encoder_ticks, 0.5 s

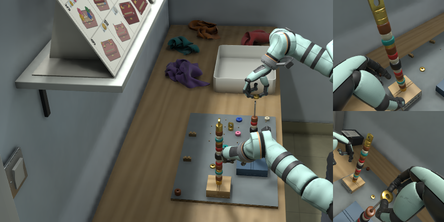R joints 120 54 -53 111 118 -104 111, 500 1 291, -6 26 -96, 97 23 0, 8, tips 15 24 90, 15 52 92, 5 37 53. L joints 85 90 -50 116 112 -61 68, 560 203 172, -8 -45 -89, -99 15 1, 27, tips 13 -12 104, 13 -67 106, 5 -36 62. Torso joints 99. Base. Camera 516 1463 1176, 17 -83 -54, -98 -17 -5
3414,2667,1440,3308,3385,861,3311,8,15,24,90,15,52,92,5,37,53,3010,3075,1485,3368,3318,1349,2821,27,13,-12,104,13,-67,106,5,-36,62,99,0,0,2048

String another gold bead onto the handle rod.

3371,2669,1441,3339,3337,895,3316,0,15,27,89,16,47,89,5,37,54,3010,3075,1485,3368,3318,1349,2822,28,12,-12,104,13,-67,105,5,-36,62,99,0,0,2048
